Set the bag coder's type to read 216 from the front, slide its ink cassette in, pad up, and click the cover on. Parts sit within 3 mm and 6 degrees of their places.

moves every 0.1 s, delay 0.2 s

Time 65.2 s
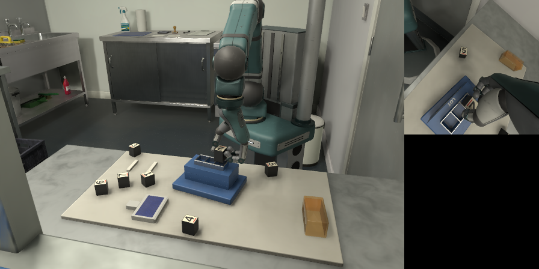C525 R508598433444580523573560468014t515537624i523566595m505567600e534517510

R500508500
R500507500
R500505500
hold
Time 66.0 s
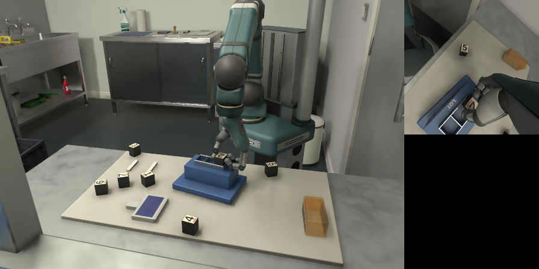C525 R508602433444580522573560467014t515537624i523566595m505567600e534517510

Rt504492501
Rt504490502m500501500
Rt504490501i500501500m500501500
Rt501490501i500501500
Rt499491501
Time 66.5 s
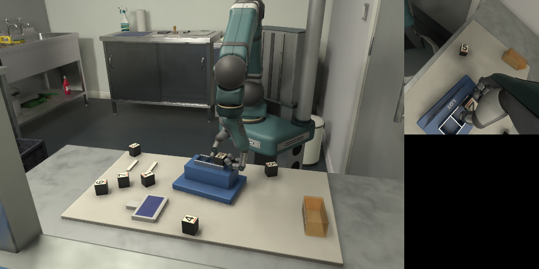C525 R508603433444580522573560467022t519529626i523565595m505567600e534517509

Rt498491500
Rt498491500
Rt498491500
Rt498491499
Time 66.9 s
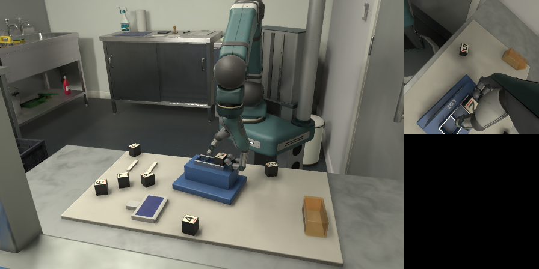C525 R508603433444580522573560467034t518518626i523566595m505568600e534517509

Rt498491499
Rt499491499
R500499500t499492499
R501494500500499500500t499494499
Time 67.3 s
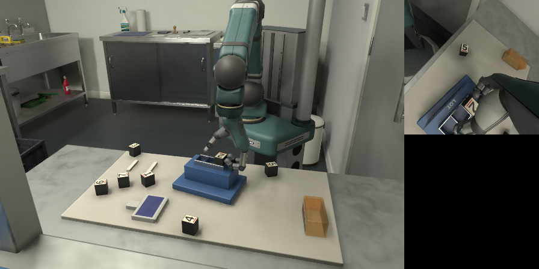C525 R508602433444580522573560467043t516509626i523566595m505568600e534517509

R502486499
R500474499500503500500
R496467500500508500500
R488477499500518500500
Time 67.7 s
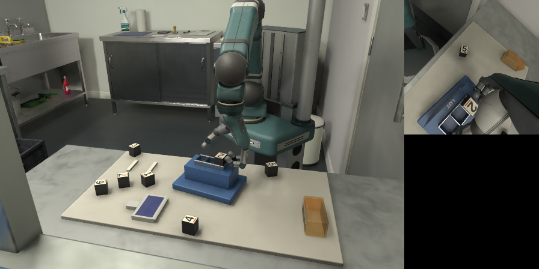C525 R508600432444580522573560468051t515501625i523566595m505568600e534517510

R481493498500528499500
R477503498500533499500
R477504499500534499500
R478503499500534499500
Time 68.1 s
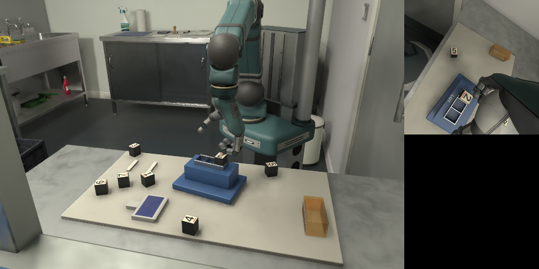C525 R503591432454580538560560447051t515500624i523566595m505568600e531518509

R477504498500534499500
R477504498500534500500
R477504499500534500500
R477504499500534500500
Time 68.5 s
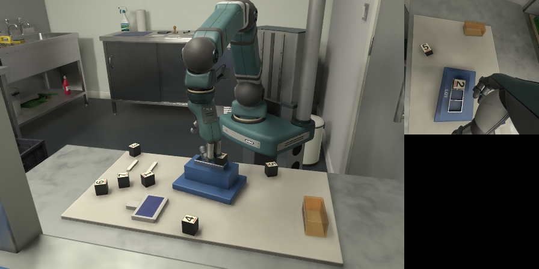C525 R495592432476580554532560426051t515500624i523566595m505568600e527520506

R477504499499534500500
R477504499499534500500
R477504499500534500500
R477503499500533500500
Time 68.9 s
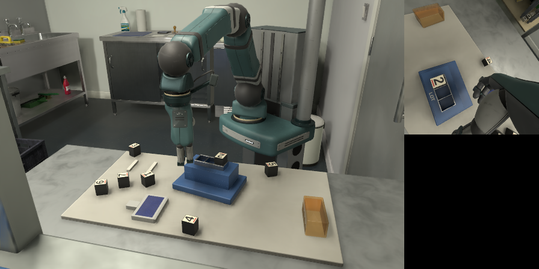C525 R487594432506580559492559420051t515500624i523566595m505568600e522523503

R477504499500533500500
R477504499500534500500
R476504499500534500500
R476504499500534500500
